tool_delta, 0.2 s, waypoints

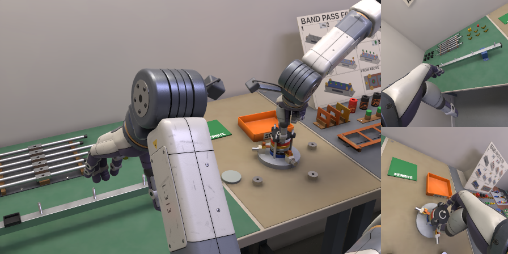R 235 586 974, 0 100 0, 14 0 99, 27, tips 15 17 124, 15 75 125, 6 44 69, -10 40 61, -21 40 55. L -91 424 544, 0 100 0, 72 0 -70, 96, tips 15 12 123, 21 -106 124, 4 -106 125, -13 -107 122, -28 -104 102. Base. Camera 665, 0 50 86, 100 1 0

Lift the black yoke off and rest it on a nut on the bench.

R500500500500500500485t501509499i501490499m500500497r500500497l500500498 L500500500 B500500500
